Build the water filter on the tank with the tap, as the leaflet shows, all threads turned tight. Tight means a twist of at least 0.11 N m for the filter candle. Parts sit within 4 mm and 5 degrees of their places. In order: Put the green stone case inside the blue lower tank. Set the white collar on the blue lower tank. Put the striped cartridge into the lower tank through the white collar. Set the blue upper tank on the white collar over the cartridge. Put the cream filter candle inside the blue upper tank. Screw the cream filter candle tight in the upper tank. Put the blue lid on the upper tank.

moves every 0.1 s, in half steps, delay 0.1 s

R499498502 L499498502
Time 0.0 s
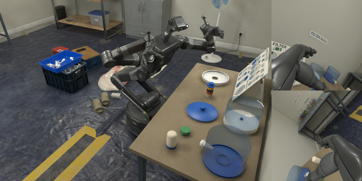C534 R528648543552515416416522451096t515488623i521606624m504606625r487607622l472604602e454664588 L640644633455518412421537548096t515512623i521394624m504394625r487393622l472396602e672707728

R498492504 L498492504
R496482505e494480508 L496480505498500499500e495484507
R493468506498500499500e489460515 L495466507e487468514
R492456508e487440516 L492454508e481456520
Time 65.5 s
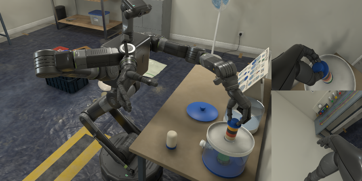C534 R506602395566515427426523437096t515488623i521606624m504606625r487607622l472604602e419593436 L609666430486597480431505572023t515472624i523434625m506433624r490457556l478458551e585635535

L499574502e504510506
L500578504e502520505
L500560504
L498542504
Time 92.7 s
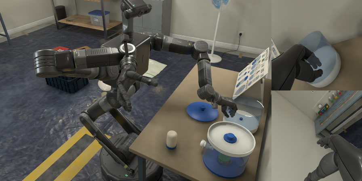C534 R506602395566515427426523437096t515488623i521606624m504606625r487607622l472604602e419593436 L635711491530595499405530503006t515465625i521444626m504445625r488447622l472443609e600643566

Lt501483494i500511496m500503498
Lt504467485i499519492m500506496
Lt506459476i498523489m500510495
L501490503t505461477l501503499
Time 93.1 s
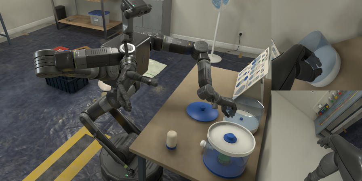C534 R506602395566515427426523437096t515488623i521606624m504606625r487607622l472604602e419593436 L635711491530595499405530503000t516461624i522446625m504450623r488450622l472448610e600643566

L501480503i497524488r500501500
L501464503l501504498
L499452502
L499442502l501503499
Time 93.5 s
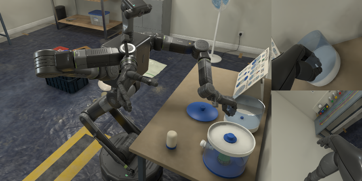C534 R506602395566515427426523437096t515488623i521606624m504606625r487607622l472604602e419593436 L635707491530596499405530503000t517460623i521446625m503451623r488451622l472449609e601640567

L497440501
L499452502
L499470502
L499484502t503463478
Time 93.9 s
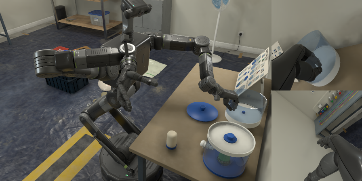C534 R506602395566515427426523437096t515488623i521606624m504606625r487607622l472604602e419593436 L635697491530595499405530503000t517460623i521446625m503451623r488451622l472449609e602635568

hold
hold
hold
L496486498
L491474492501502498500
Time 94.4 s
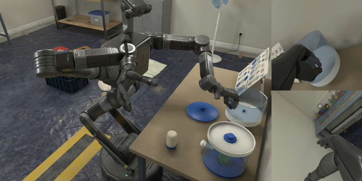C534 R506602395566515427426523437096t515488623i521606624m504606625r487607622l472604602e419593436 L635696491530596499405530503000t516460623i521446625m503451623r488451622l472449609e602634568

L480452481502506496500
L471434472502508496500
L464416463501510498500
L459406458500512500500
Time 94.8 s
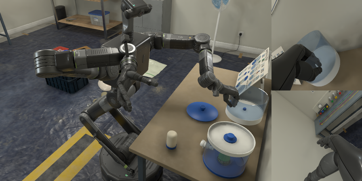C534 R506602395566515427426523437096t515488623i521606624m504606625r487607622l472604602e419593436 L630686486530595498405530507000t516460623i521446625m503451623r488451622l472449609e601628565

L457400458501512498500t502463479m502507496
L456402455501512498500
L453410452501514498500
L448420445499516497500e480470461
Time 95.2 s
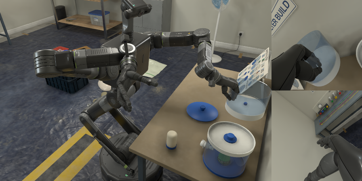C534 R506602395566515427426523437096t515488623i521606624m504606625r487607622l472604602e419593436 L622666476529595496406530515000t516460623i521446625m506451623r488451622l472449609e598618559

L439446434499518497500e477484453
L432470425500520500500e471490442
L426486418500524500500
L425494416501524498500
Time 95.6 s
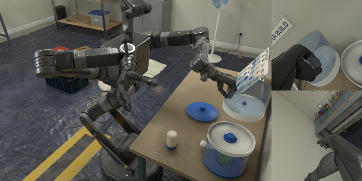C534 R506602395566515427426523437096t515488623i521606624m504606625r487607622l472604602e419593436 L608657461528596492409529528000t516460623i521446625m506451623r488451622l472449609e592615548

L426498418499524497500l502503499
L428502419499522497500
L436510427498520499500
L446514438498518499500
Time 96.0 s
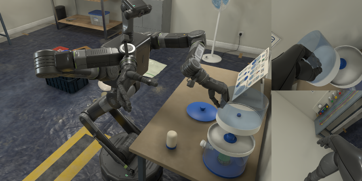C534 R506602395566515427426523437096t515488623i521606624m504606625r487607622l472604602e419593436 L593658443527596488415529543000t516460623i521446625m506451623r488451622l473449609e583616535

L464512458499512497500
L477508477499508497500
L490502493
hold
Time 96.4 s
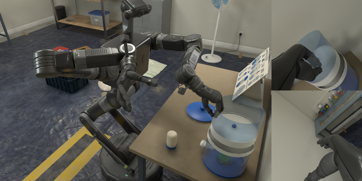C534 R506602395566515427426523437096t515488623i521606624m504606625r487607622l472604602e419593436 L586661435525596486418529550000t516460623i521446625m506451623r488451622l473449609e579618530

hold
L501496503
hold
L499502502
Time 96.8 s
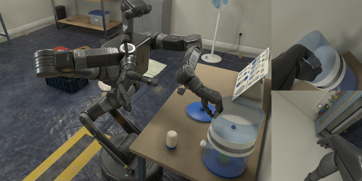C534 R506602395566515427426523437096t515488623i521606624m504606625r487607622l472604602e419593436 L586661435525596485418529550000t516460623i521446625m506451623r488451622l473449609e579618530

L499510502t501464479l502504498
L499520502
L499526502e503528499
L498526504e503536497
